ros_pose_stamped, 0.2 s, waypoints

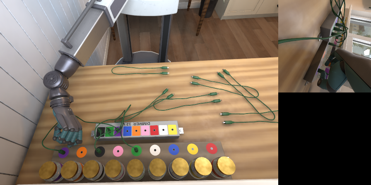R 862 -158 49, 85 -25 -46, 28 96 0, 6, tips 17 30 105, 18 66 105, 7 35 83, -8 30 72, -18 31 64. Base. Camera 964 145 582, -55 -11 -83, -13 99 -5
pose: {position: {x: 0.8615, y: -0.1584, z: 0.0486}, orientation: {x: 0.124, y: 0.847, z: -0.073, w: 0.512}}
gripper: {position: 0.0060}
thumb: {thumb_x: 0.0172, thumb_y: 0.0295, thumb_z: 0.1047}
index: {index_x: 0.0181, index_y: 0.0660, index_z: 0.1051}
middle: {middle_x: 0.0067, middle_y: 0.0349, middle_z: 0.0830}
ring: {ring_x: -0.0084, ring_y: 0.0300, ring_z: 0.0718}
little: {little_x: -0.0178, little_y: 0.0309, little_z: 0.0641}
base: {forward: 0.0000, left: 0.0000, turn_left: 0.000}

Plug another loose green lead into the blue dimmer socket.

pose: {position: {x: 0.8604, y: -0.1576, z: 0.0497}, orientation: {x: 0.124, y: 0.847, z: -0.073, w: 0.512}}
gripper: {position: 0.0063}
thumb: {thumb_x: 0.0175, thumb_y: 0.0295, thumb_z: 0.1045}
index: {index_x: 0.0173, index_y: 0.0655, index_z: 0.1049}
middle: {middle_x: 0.0067, middle_y: 0.0360, middle_z: 0.0860}
ring: {ring_x: -0.0084, ring_y: 0.0309, ring_z: 0.0742}
little: {little_x: -0.0178, little_y: 0.0320, little_z: 0.0701}
base: {forward: 0.0001, left: 0.0001, turn_left: 0.000}
